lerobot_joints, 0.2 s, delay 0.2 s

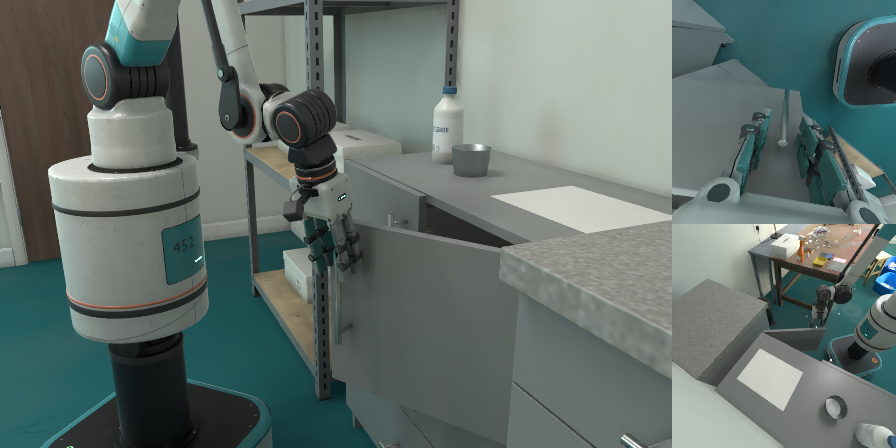R joints 17 40 162 15 90 -89, 515 -81 90, 8 24 -97, -95 32 0, 42. Torso joints 24. Camera 891 -923 443, -39 87 -30, 91 40 -2
{"j1.pos": 17.1, "j2.pos": 39.9, "j3.pos": 162.4, "j4.pos": 14.9, "j5.pos": 89.5, "j6.pos": -88.7, "grip.pos": 35, "t1.pos": 23.6}

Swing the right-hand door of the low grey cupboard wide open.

{"j1.pos": 19.6, "j2.pos": 29.9, "j3.pos": 153.2, "j4.pos": 14.9, "j5.pos": 89.5, "j6.pos": -88.0, "grip.pos": 35, "t1.pos": 23.7}
